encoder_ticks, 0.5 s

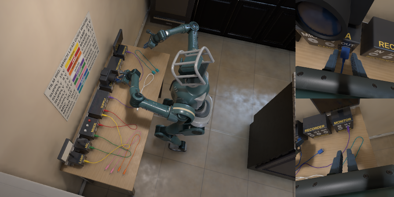R joints 122 82 -101 128 -101 78 48, 442 -331 981, 61 0 -79, -1 -100 0, 12. L joints 100 0 -115 81 -125 64 98, 592 -56 832, 71 0 -70, 0 -100 1, 34. Torso joints 267. Base. Camera 138 848 2429, 10 -44 -89, -97 -25 2
3437,2979,895,3506,896,2930,2596,12,3190,2046,737,2969,630,2779,3160,34,267,0,0,2048

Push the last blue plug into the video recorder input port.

3437,2979,895,3506,896,2929,2596,12,3261,2108,760,3135,632,2757,3132,34,267,0,0,2048
